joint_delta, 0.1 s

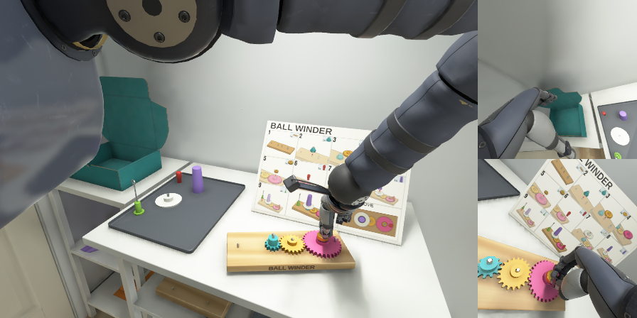R joints 30 93 -92 110 -17 -29 121, 322 -498 70, 2 0 -100, 95 -30 2, 0, tips 16 41 122, 22 52 122, 5 48 121, -10 42 57, -22 42 51. L joints 104 17 -72 80 66 -96 59, 608 32 550, 0 0 -100, -100 0 0, 96, tips 15 12 123, 21 -106 124, 4 -106 125, -13 -107 122, -28 -104 102. Torso joints 832. Camera -181 -282 476, 92 -1 -39, -1 -100 0

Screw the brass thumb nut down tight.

R500499500499500499499500t501511496i501500500m501502501r499500499l500500500 L500499500498500501500500
